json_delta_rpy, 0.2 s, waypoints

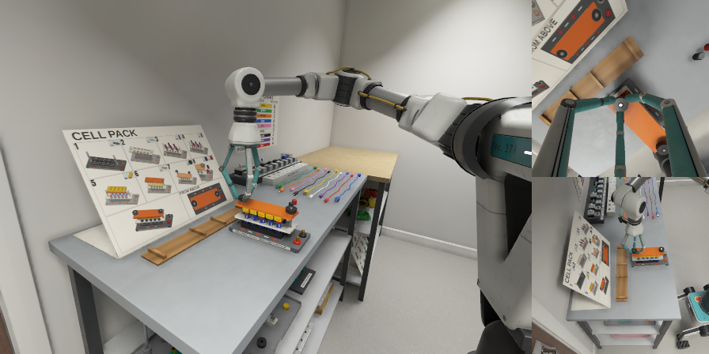R 557 -166 93, 0 0 -100, -98 -20 0, 22, tips 0 -17 198, 17 7 199, -15 9 199. Base. Camera 278 393 325, 35 -90 -27, -93 -37 5

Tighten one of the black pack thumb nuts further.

{"arm": {"position": {"x": -0.4, "y": -0.9, "z": 0.7}, "rotation": {"roll": 0.1, "pitch": 0.1, "yaw": -2.5}, "grip": 0.14, "thumb": {"thumb_x": 1.0, "thumb_y": 25.8, "thumb_z": -10.0}, "index": {"index_x": -40.7, "index_y": -9.6, "index_z": -17.0}, "middle": {"middle_x": 29.2, "middle_y": -26.1, "middle_z": -16.2}}, "base": {"forward": -0.1, "left": 0.2, "turn_left": 0.0}}
